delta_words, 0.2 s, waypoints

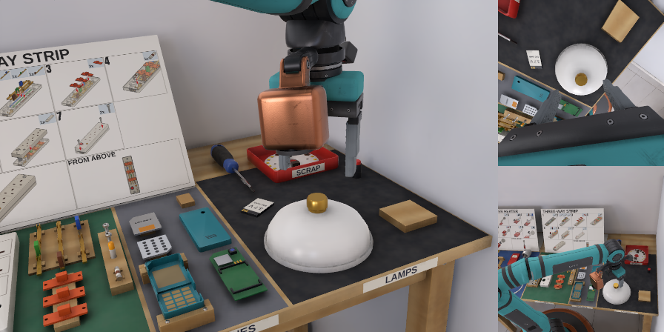R 75 246 570, 0 100 0, 92 0 -39, 80. Camera 369, -3 39 92, 100 7 0

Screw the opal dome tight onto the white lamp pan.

R up 28 near 1
